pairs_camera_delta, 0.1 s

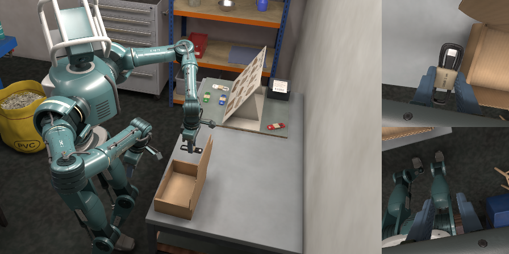R -216 157 1323, -24 72 65, -24 60 -76, 34. L 4 89 1559, 1 78 63, -30 60 -74, 28. Base. Camera 1174, 3 -77 -63

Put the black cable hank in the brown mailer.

R: position x=+0 y=+0 z=+0 | L: position x=-14 y=+39 z=-50 rotation rx=-0.2 ry=+0.5 rz=-0.5 grip=-6 | base forward=+0 left=+0 turn_left=+0.0
